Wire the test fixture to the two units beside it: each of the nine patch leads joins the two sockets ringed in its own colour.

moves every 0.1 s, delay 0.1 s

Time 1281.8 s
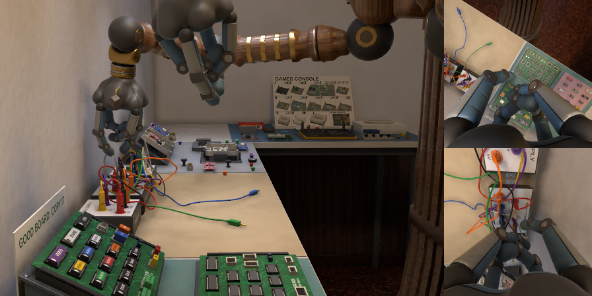C511 R434557564486598511425482563000t500521649i520500679m500475605r480500679e497500647 L495523465531593521593475473000t500480650i520500679m500524607r480500679e559454395

R518463530498486500500t500505495e515469537 L501534540493506495500e453510524
R522470537498485500500e520477542 L502534540493507495500e452513527
R523476541498485499500t500506492e523490544 L502535540494507495500t500494493e452514531
R523480543497485498500e525499542 L501535540494506495500
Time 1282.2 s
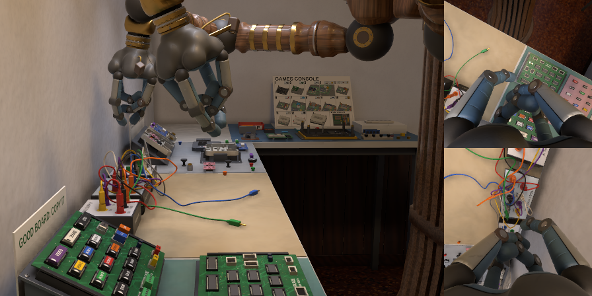C511 R442542577483598505413483546000t500520650i520500679m500476605r480500679e506490666 L495539482541591508587464467000t500480648i520500679m500524607r480500679e539458407

R523481544497485498500e528500542 L501534540493507495500t500494494
R523482545498486498500 L502534540493507495500t500494495
R523483545498486497500 L502534541493507495500
R523484544498486497500t500505494e533486534 L502534540493508496500t500494494
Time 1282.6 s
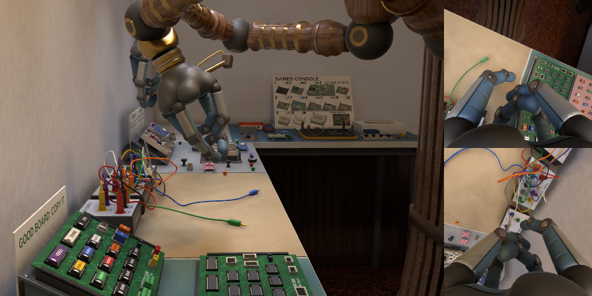C511 R450534594484599499405485529000t500521648i520500679m500476605r480500679e516489680 L496553497548587495581453463000t500480650i520500679m500524607r480500679e524464420

R523483543498486497500t500505495e535480533 L502533540493508496500t500494493e462524554
R524482544499486497500t500505496e533492529 L502532540493508496500t500494491e465524557
R523483543498486497500t500505495e531500526 L502533540493508496500e469528559
R522485543498487497500e535489525 L502536538493508496500e475531559
